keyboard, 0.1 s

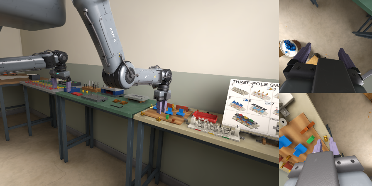R 141 271 809, 0 100 0, -79 0 -61, 27. L -508 193 947, -11 97 20, 97 15 -19, 94. Base. Camera 334, 1 21 98, 100 -5 0

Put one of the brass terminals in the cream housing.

R> f1 x4
